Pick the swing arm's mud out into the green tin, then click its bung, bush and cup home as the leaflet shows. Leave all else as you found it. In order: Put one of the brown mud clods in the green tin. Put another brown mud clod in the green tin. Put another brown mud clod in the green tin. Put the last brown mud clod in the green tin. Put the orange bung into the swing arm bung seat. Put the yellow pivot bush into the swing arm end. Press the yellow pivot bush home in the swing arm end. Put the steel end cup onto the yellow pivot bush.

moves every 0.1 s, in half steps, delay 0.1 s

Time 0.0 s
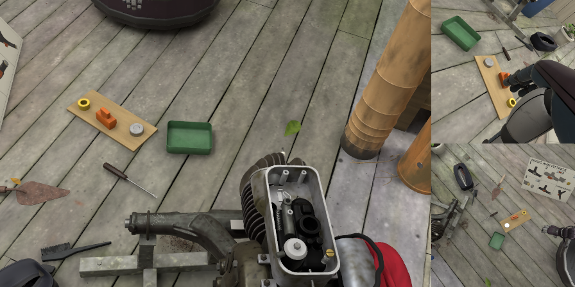C550 R465695552500600500502500400080t513490603i518589604m503590605r489590602l476588586e435672633

hold
B503500503
B510500511
B521501522
B532502532
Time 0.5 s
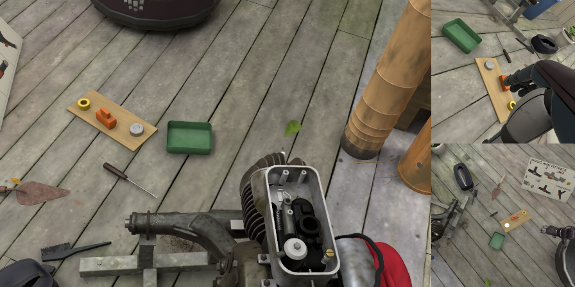C550 R469695546500600500507500400080t513490603i518589604m503590605r489590602l476588586e436672628

B542502542
B550503551
B557504559
B562505565
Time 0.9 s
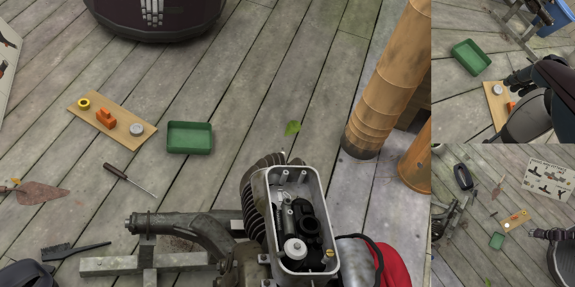C550 R485695529500600500520500402080t513490603i518589604m503590605r489590602l476588586e442672603

B565506568
B568506570
B569506571
B568506571
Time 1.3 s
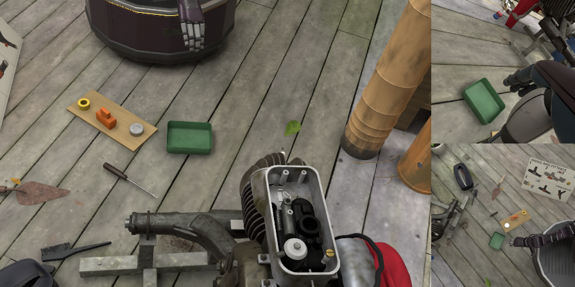C550 R514695506500600500540500408080t513490603i518589604m503590605r489590602l476588586e457672570

B564505567
B561504563
B555504557
B546503547
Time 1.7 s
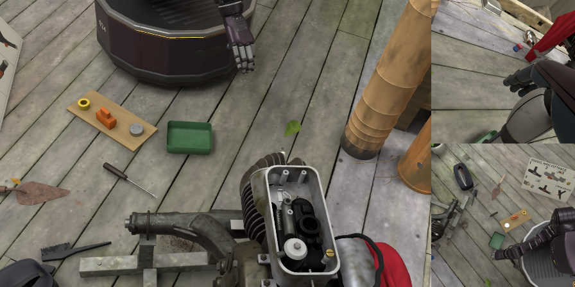C550 R544695491500600500556500417080t513490603i518589604m503590605r489590602l476588586e476672543

B537502539
B529501530
B518501518
hold
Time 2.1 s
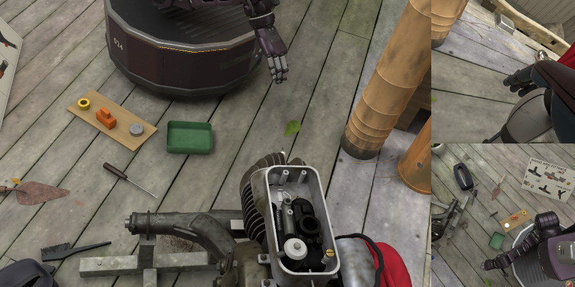C550 R560695486500600500563500423080t513490603i518589604m503590605r489590602l476588586e487672531

hold
hold
hold
hold
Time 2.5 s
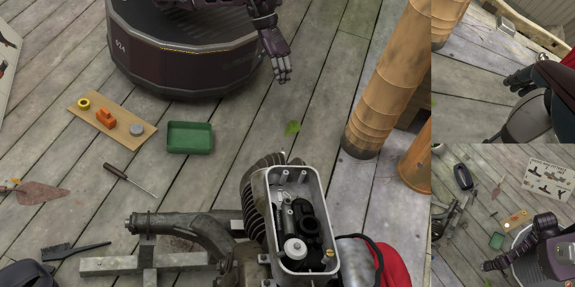C550 R560695486500600500564500423080t513490603i518589604m503590605r489590602l476588586e487672531

Rm500499500
Ri498500500m500487500r500493501l500499501
Ri497500500m500460488r500468497l501483506
Ri496500500m501453471r501447475l505456499
Ri497500500m502464460r502454458l506447476
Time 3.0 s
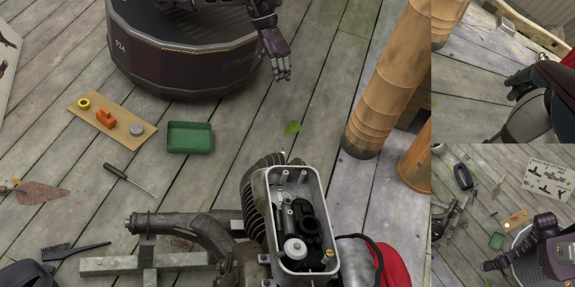C550 R560695486500600500563500423065t513490603i514589604m504545586r491545590l480556590e487672531

Rm502484469r502477461l504464460
Ri499500500r501495479
Rm500499495r500500491
Rr500500495l501500496
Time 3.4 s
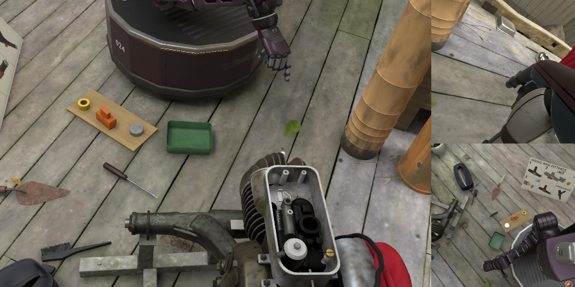C550 R560695486500600500563500423060t513489603i513589604m505536563r492533559l482532552e487672531

R497498496497496501500t500511501i500489501l500501498
R492494489491492505500
R486490480485484508500t500514501i500487501
R481486471479478510500t500512500i500487500
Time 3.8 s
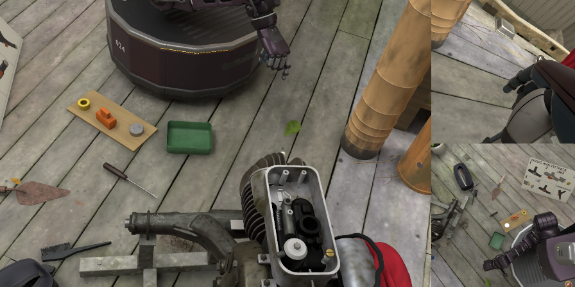C550 R558693483497600492570497429041t513502605i513576605m505537563r492534555l482533550e485672528

R477484466477474511500t500512500i500487500
R477482466477474511500t500512500i500489500
R476484463476472513500t500510500i500488500
R476484463475472514500t500509500i500488500
